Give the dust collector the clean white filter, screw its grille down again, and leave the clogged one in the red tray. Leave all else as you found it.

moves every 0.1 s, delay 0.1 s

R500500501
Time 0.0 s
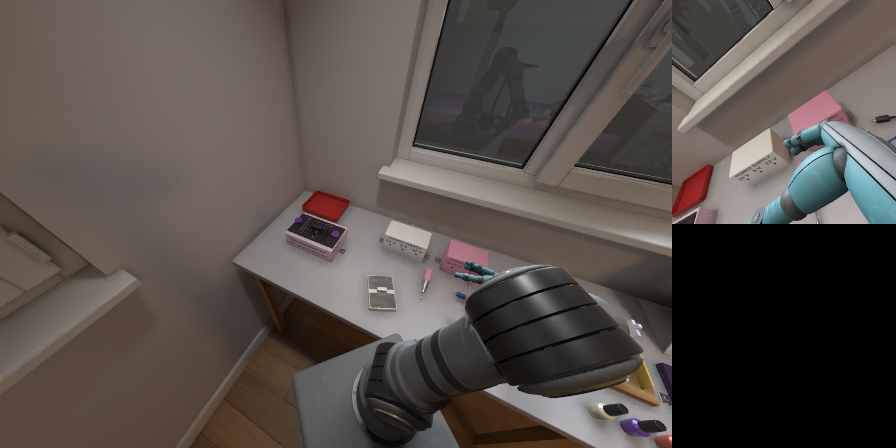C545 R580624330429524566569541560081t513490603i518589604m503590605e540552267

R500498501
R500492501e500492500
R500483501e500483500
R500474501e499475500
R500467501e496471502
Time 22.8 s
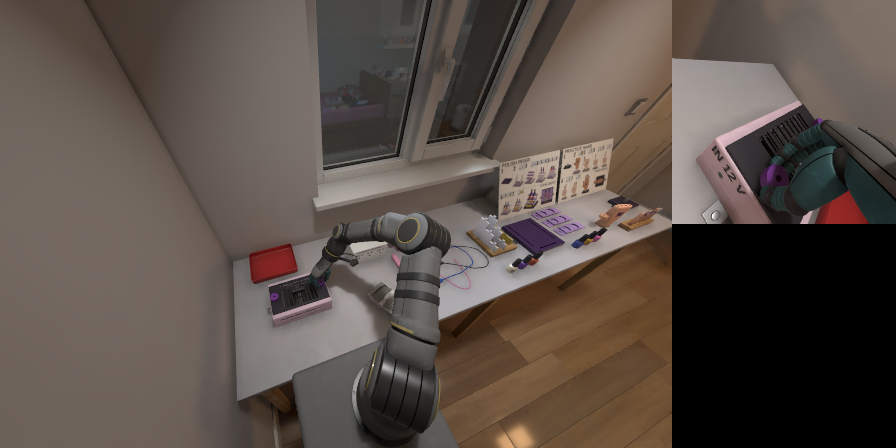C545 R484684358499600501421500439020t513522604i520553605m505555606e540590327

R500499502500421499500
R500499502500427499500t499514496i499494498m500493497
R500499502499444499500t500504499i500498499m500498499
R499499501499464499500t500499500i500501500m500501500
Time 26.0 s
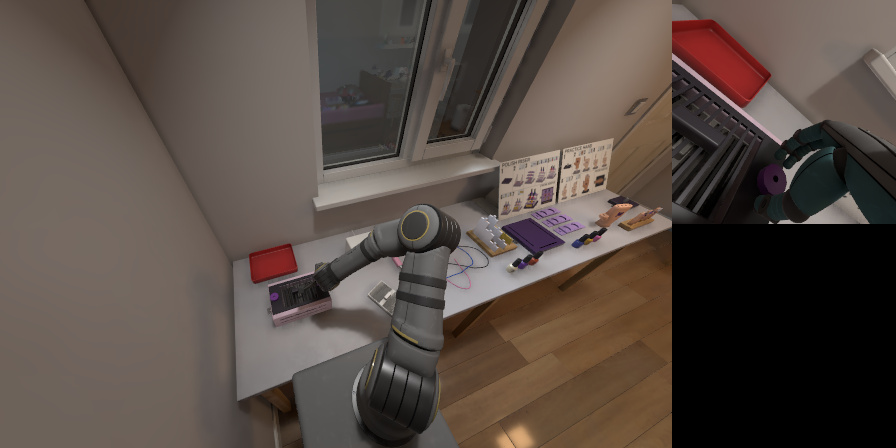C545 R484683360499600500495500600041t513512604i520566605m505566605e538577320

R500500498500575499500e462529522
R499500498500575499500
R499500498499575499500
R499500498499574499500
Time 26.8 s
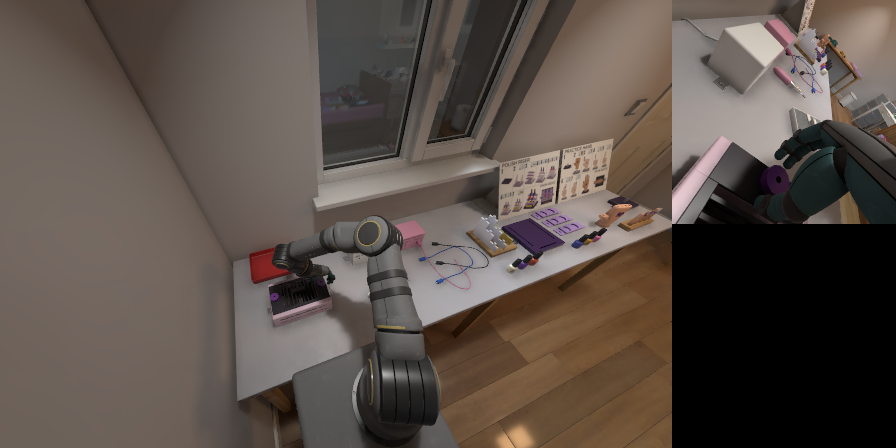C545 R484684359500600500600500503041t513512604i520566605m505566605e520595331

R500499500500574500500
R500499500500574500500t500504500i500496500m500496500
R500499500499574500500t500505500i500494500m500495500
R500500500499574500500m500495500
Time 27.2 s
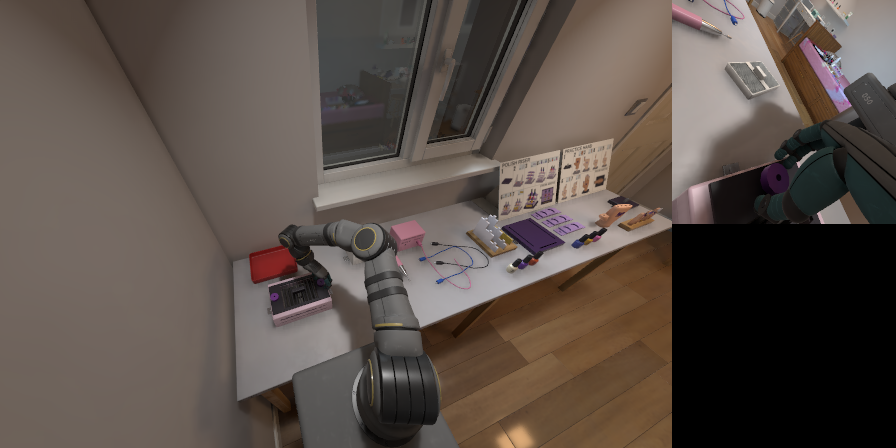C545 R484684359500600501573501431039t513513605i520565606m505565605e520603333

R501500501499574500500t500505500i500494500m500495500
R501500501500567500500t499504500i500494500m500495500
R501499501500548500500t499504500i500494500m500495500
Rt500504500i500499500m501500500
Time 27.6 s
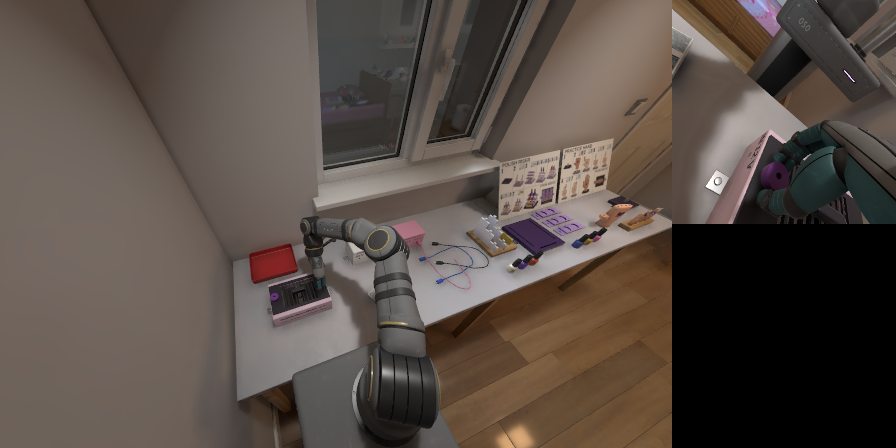C545 R484684359501600500503500400027t513518605i520558606m505559605e529605333

R500499500500511501500t500505500
Rt500505500m500500499
Rt500502500
R500500500t500505499i499494499m499495499
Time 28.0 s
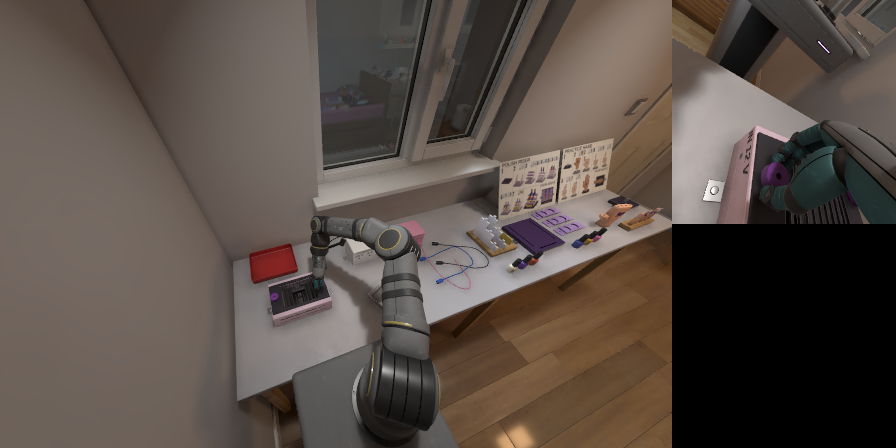C545 R484684359500600500480500402024t513522605i521558606m506560606e534604332

R500500500500492500500t501512497i498490498m499492498
R500500500500472500500t502519493i498488496m499489496
R500500500500450500500
R499500500500433500500t501519494i498488497m500490497
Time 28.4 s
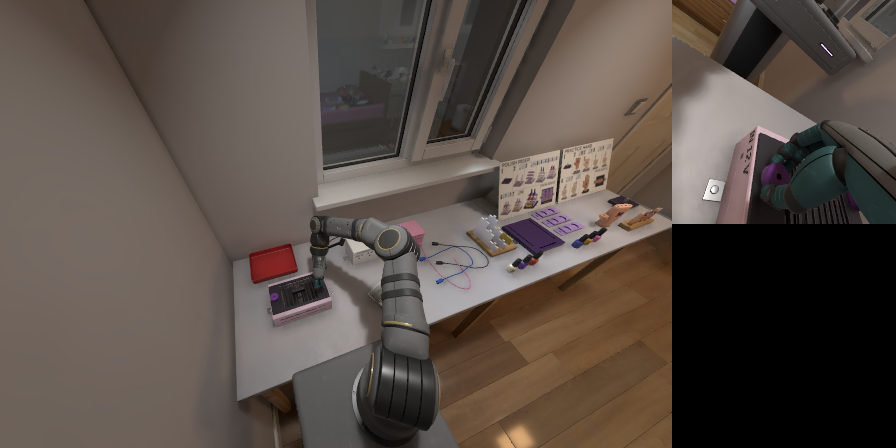C545 R484684359500600500487500401020t513524605i520555606m505558605e532605333

R499499500500425499500
R500499500500421499500e471492498
R500499500500420499500
R500499500500420499500
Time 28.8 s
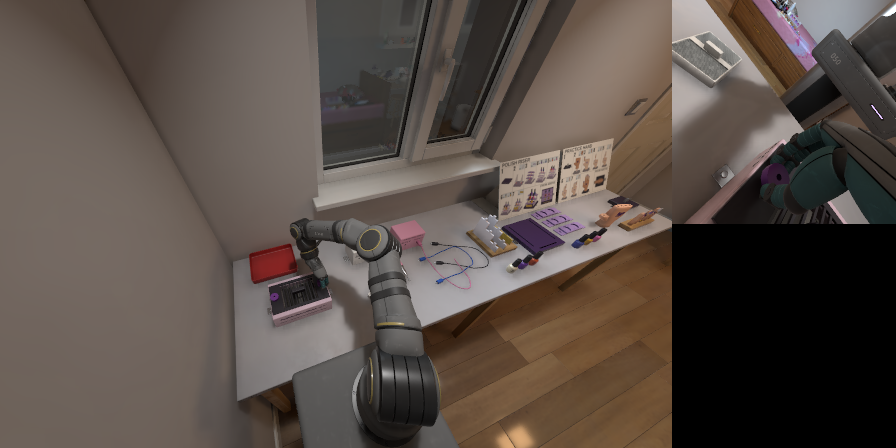C545 R484684359499600500556501417020t514523605i520554606m505557605e522604333

R500499500500420499500
R500499500500420499500
R500499500500421499500e512469491
R501499500500421499500t499520493i499490496m500492497
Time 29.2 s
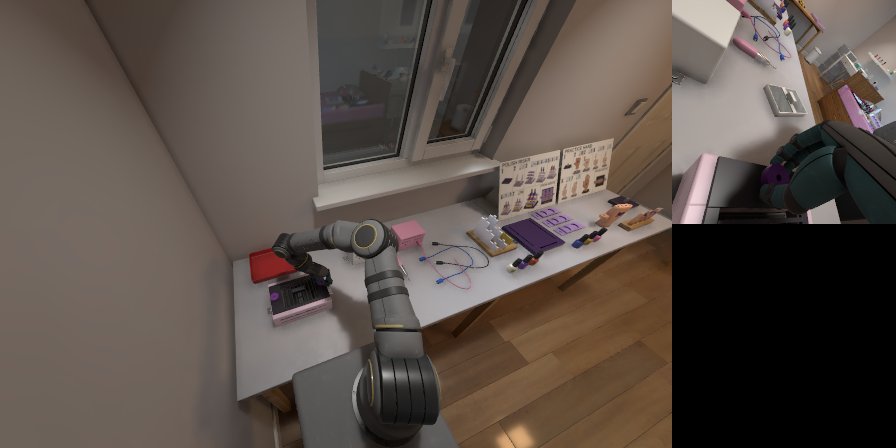C545 R484683359499600500599501486020t514523605i520554606m505556605e520597331

R501499500500421499500
R501499500500421499500e530467485
R502499500500421499500i498492497
R502499499500421499500
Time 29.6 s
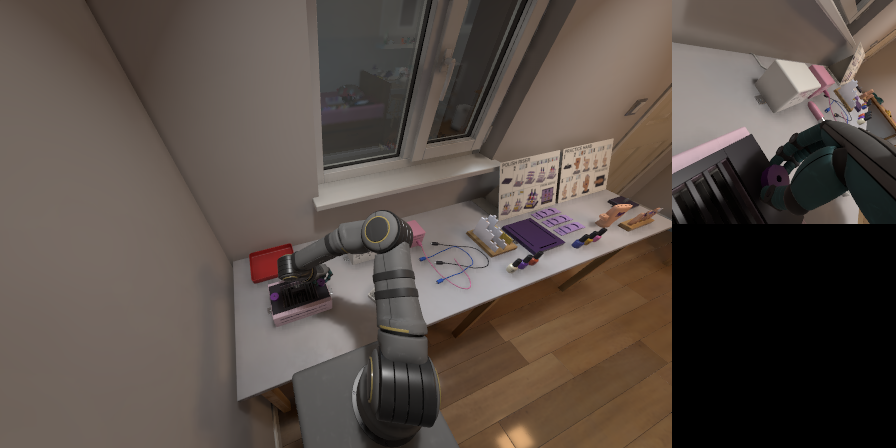C545 R484683359499600500577500564019t512522605i521553605m505556605e526587328

R502499499500421499500e541472477
R503499499500421500500
R503499500500421500500
R503499500500421500500
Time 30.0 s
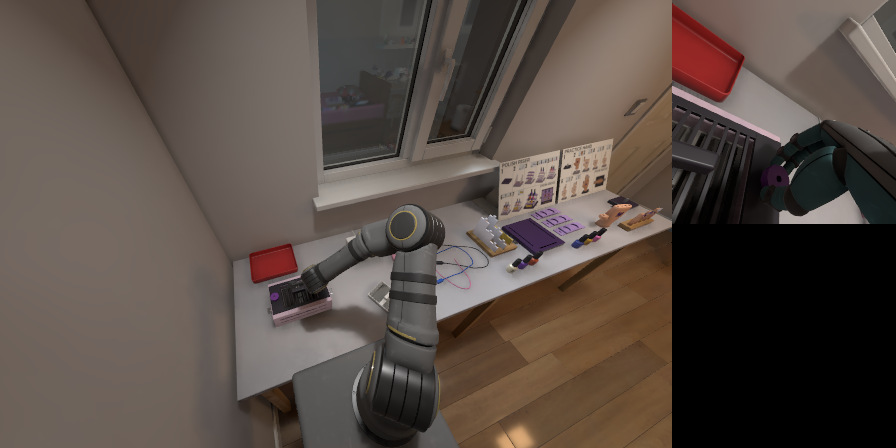C545 R483684359500600500505500600020t513522605i520553605m505555605e537579322

R503499500500421500500
R503499501500421500500t499521493i499493498m501494498
R504499501500421500500
R503499502500421500500e504518512
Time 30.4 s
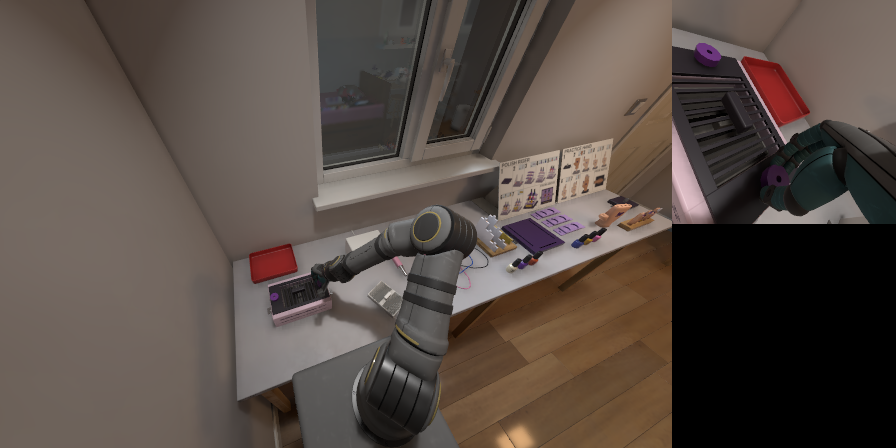C545 R483683359500600500429500571020t513522605i520553605m505555605e545576316

R503499502500421500500
R503499502500421500500
R502499502500421500500
R502500503500421500500
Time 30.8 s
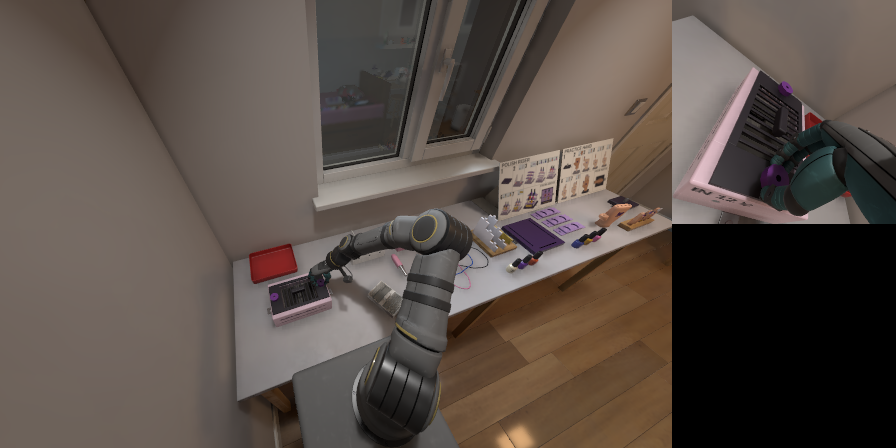C545 R483683358500600500400500495020t513522604i520553605m506556605e546582320

R501499503500421500500
R501499502500422500500
R500499502500422499500
R500499502500422499500i498491498m499491497
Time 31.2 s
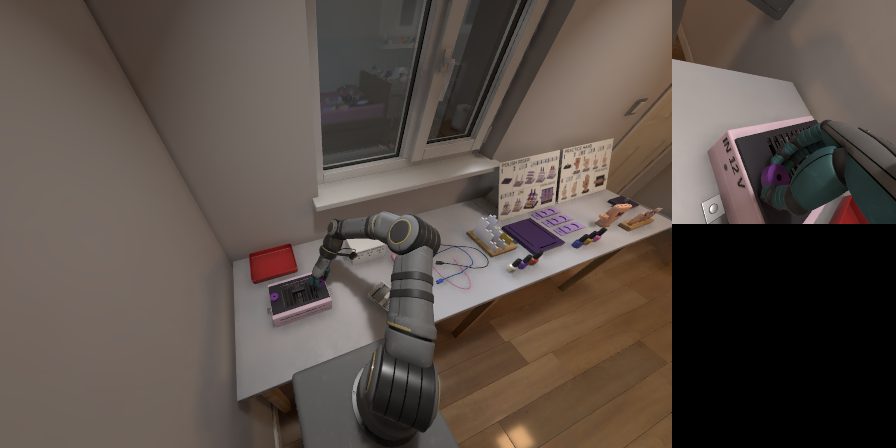C545 R484683358499600500437500422020t512523604i520554605m506557606e537593329

R499499501500428499500
R499496501499449499500
R499495500
R499495500
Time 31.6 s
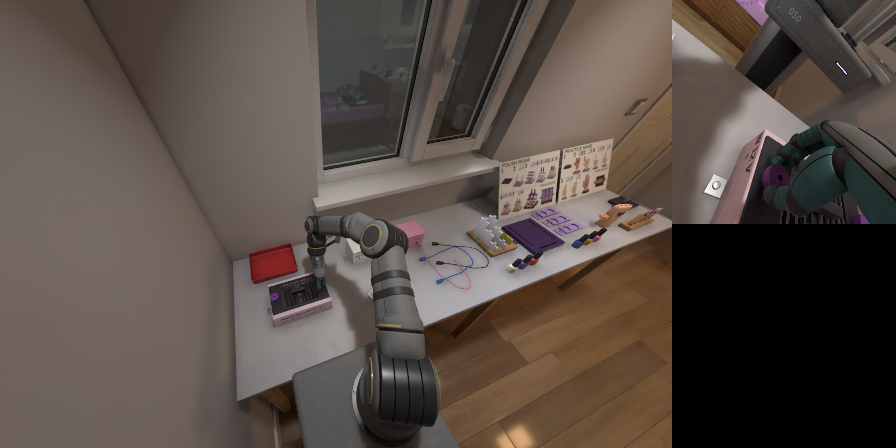C545 R484683359499600500508500400020t510524604i520554606m505558606e523599332

Rt503519494i499491497m500490496
hold
Rt503514496i499494498m500493497
hold
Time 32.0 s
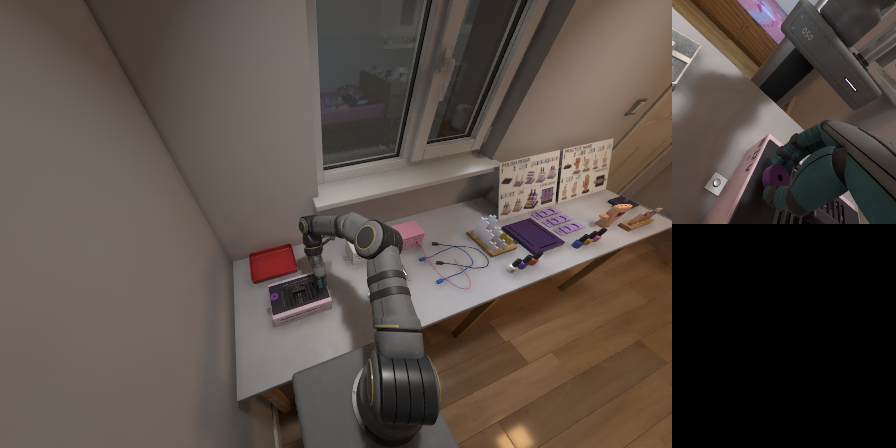C545 R484682359500600500518500402019t511524604i521553606m506558606e521599332

hold
R500492500
R501485497500501500500
R506480488500503500500
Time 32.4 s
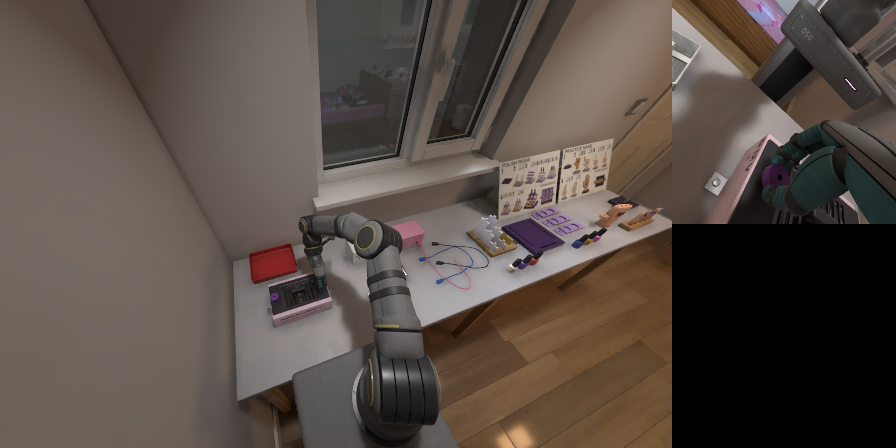C545 R484682359500600500518500402020t512523604i521554606m506558605e521598332

R513481475500506500500
R522486458500509500500
R528493445500512500500i498493498m500492498
R531500438500513500500t502517495i498492497m499491497
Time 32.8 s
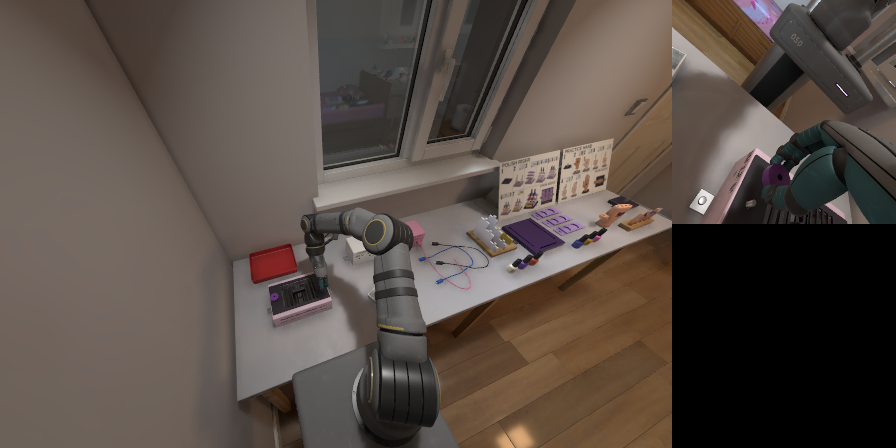C545 R487676353500600500513500401020t512524604i521554606m506558605e527590329

R531508438499513500500t502518494i498491497m499490497
R525523448499513500500t502519494i499490497
R520539461499513500500
R513552474499513500500
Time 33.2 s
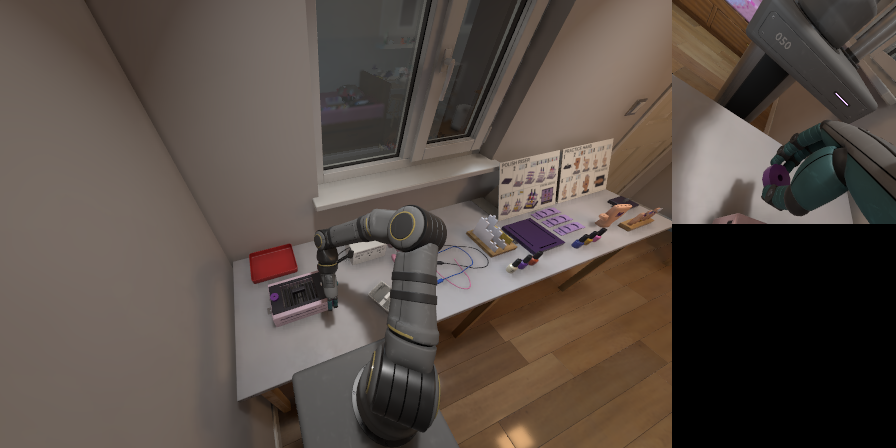C545 R495678335500600501500501400019t512524604i520554605m505557606e537580322

R508556483499512500500
R505550490500509500500
R503540494500507500500
R502528497
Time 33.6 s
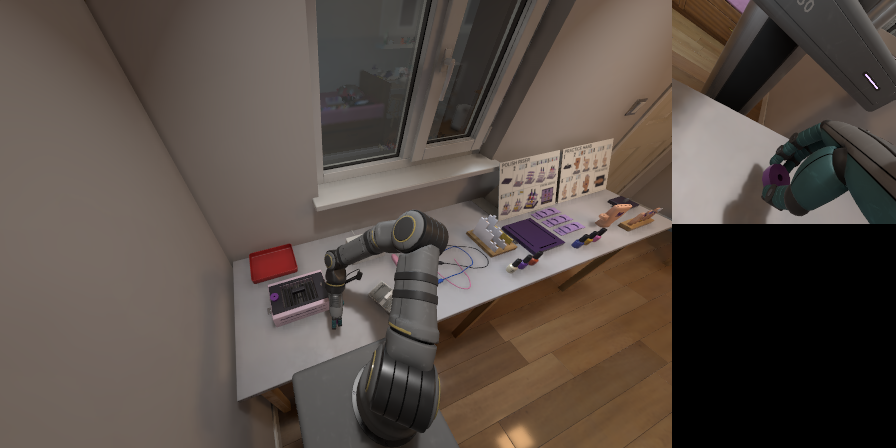C545 R498694328500600500487500401019t512524604i521554605m505558606e539587326

R501519498t502515496i498493498m500492497
R501511499t501505499i499498499m500497499
R500506500t500499500i500501500m500501500
Rt500499500m500502500
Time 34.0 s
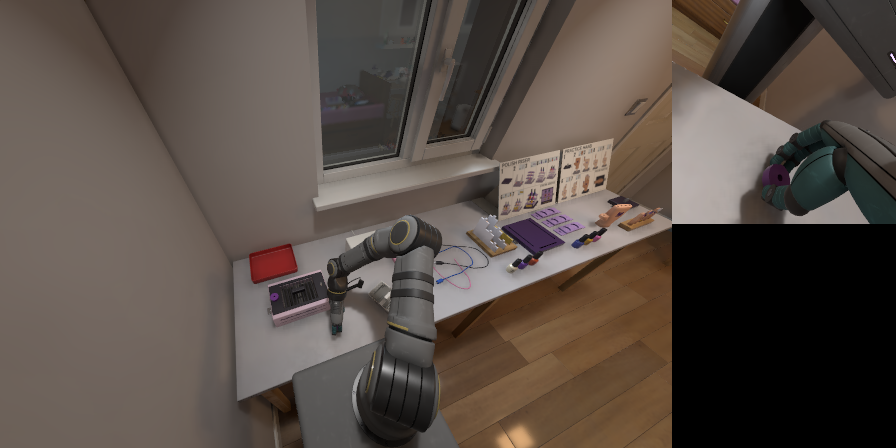C545 R499702327500600500483500401020t512523604i521554605m505558606e539592328

Rt500499500i500502500m500502500
R500500500t500498500i500502500m500502500
Rt500495500i500507500m500505500
Rt500491500i500510500m500507500
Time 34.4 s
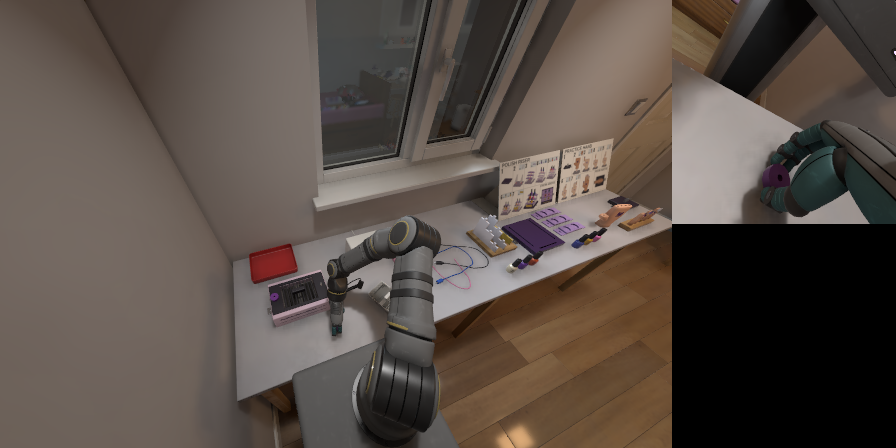C545 R499702327500600500483500401024t512521604i521556605m505560606e539593328

Rt501493500i499508500m500505500
hold
Rt501500500i499500500m500499500
R500491500500501500500t500497500i500503500m500502500
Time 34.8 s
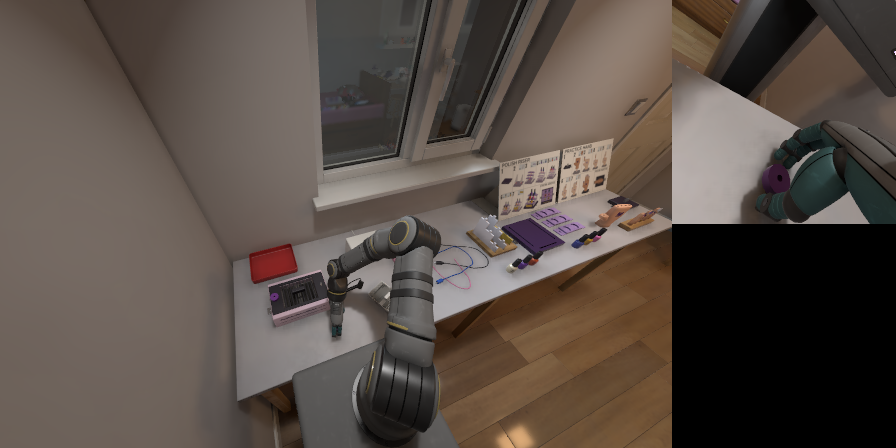C545 R499702327500600500483500401039t512514604i520565606m505566606e539593328

R500480500500504500500
R498463501500518500500
R495448502500537500500i500501500
R491438503500555500500
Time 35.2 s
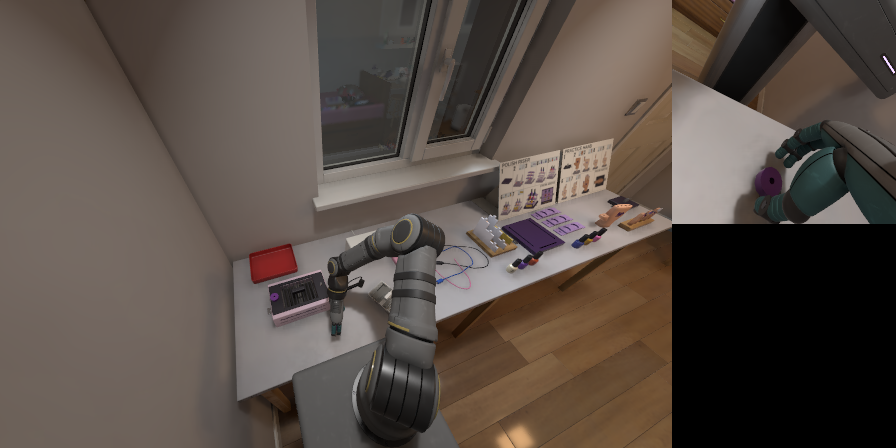C545 R499698327500600500479500402044t512511604i520568606m505568606e541589326

R487434504500566500500
R477442507500571501500
R465456511500573501500
R451473516499574501500
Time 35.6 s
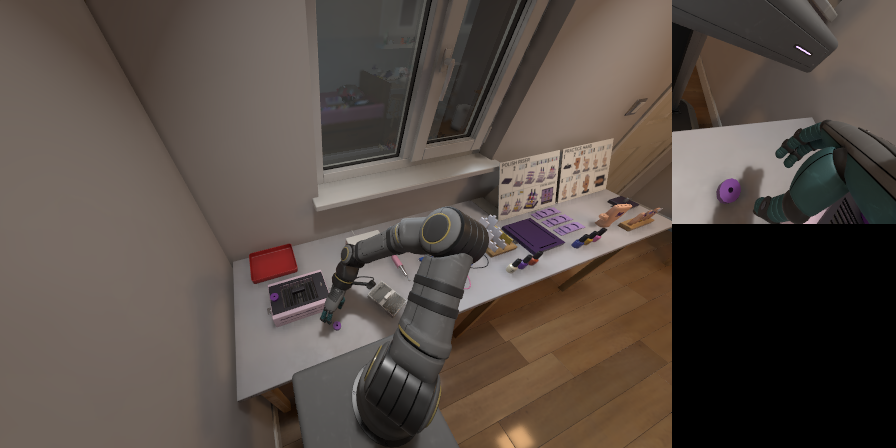C545 R495679328501600501426501432044t512511604i520568606m505568606e548573312

R441487520499575501500
R434495522499575501500
R432498523500575501500
R430499523500575501500e451503521
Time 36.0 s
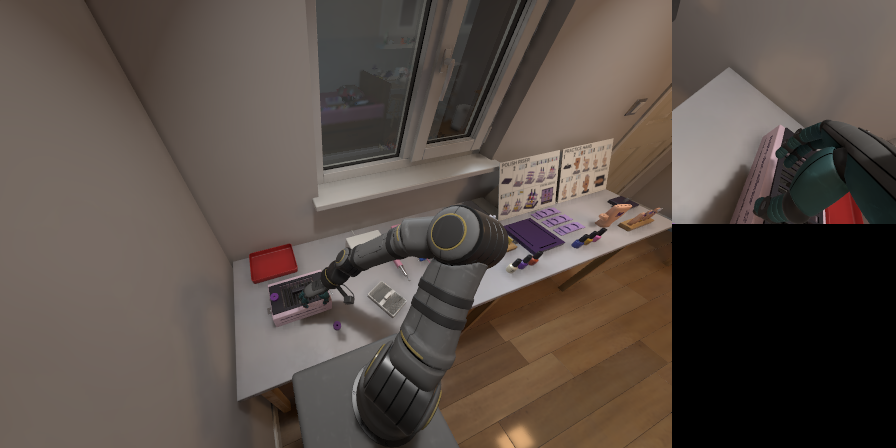C545 R478672334501600500400501504044t512511604i520568606m505568606e545566306

R430499523501575501500e440510527
R434499521501575501500e434519530
R441500518501574500500e429527529
R456500511501574499500e431530523
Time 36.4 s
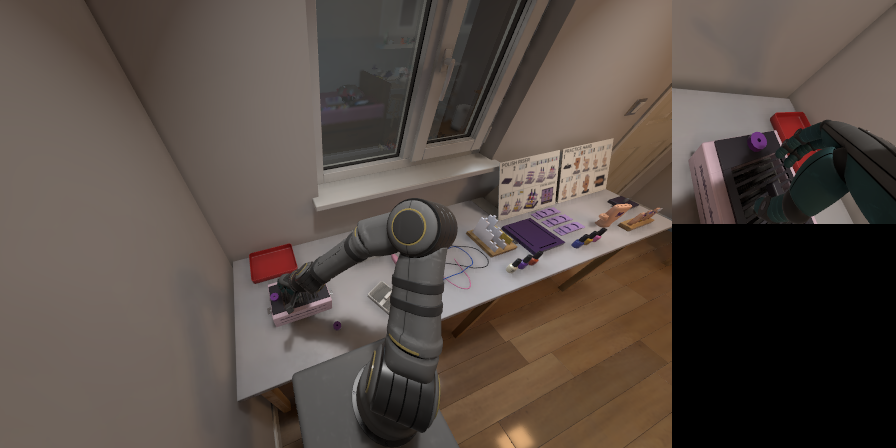C545 R457672342499600499432500574045t512511604i520568606m505568606e529567313

R472501505500574499500
R485500501500575499500
R494500499500575499500
R497500498500575499500
